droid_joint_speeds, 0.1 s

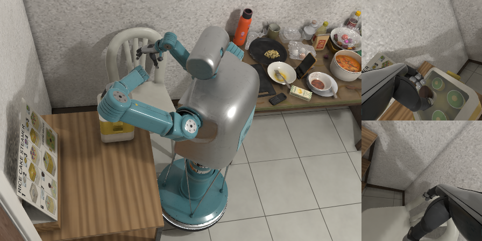R joints 29 13 -13 126 9 -108 19, 480 -201 132, 0 0 -100, 100 0 0, 96, tips 15 -12 123, 21 106 124, 4 106 125. L joints 136 33 -121 132 76 -81 123, 437 166 236, 0 -1 -100, -89 -46 0, 38, tips 15 -20 125, 24 -73 125, 7 -73 125. Torso joints 291. Base. Camera -186 1049 1624, 18 -55 -81, -88 -46 12

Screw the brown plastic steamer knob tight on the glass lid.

[0.00, 0.00, -0.01, 0.00, -0.01, 0.00, 0.00, 0.00, 0.000, 0.000, 0.000, 0.000, 0.000, 0.000, 0.000, 0.000, 0.000, 0.00, 0.01, 0.00, 0.01, 0.00, 0.00, 0.00, 0.62, -0.004, -0.024, 0.000, 0.000, 0.020, 0.000, 0.000, 0.020, 0.000, 0.000, 0.000, 0.000, 0.00]
